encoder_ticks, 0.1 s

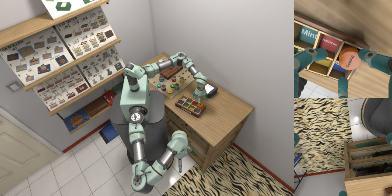R joints 91 85 -68 131 -126 137 87, 298 -400 259, 0 0 -100, 0 100 0, 142, tips 0 -82 147, 71 41 147, -71 41 147. L joints 89 33 -97 98 -122 99 50, 512 152 114, 1 0 -100, 96 27 1, 58, tips 0 37 147, 32 -18 146, -32 -19 147. Torso joints 350. Base. Camera 265 -786 1306, -14 63 -76, 99 5 -14
3085,3014,1279,3543,620,3604,3042,142,0,-82,147,71,41,147,-71,41,147,3066,2425,944,3163,657,3174,2620,58,0,37,147,32,-18,146,-32,-19,147,350,0,0,2048

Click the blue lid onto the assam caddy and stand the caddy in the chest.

3085,3014,1279,3544,619,3604,3042,142,0,-82,147,71,41,147,-71,41,147,3083,2548,937,3276,656,3180,2607,57,0,36,147,32,-18,147,-32,-19,147,350,0,0,2048
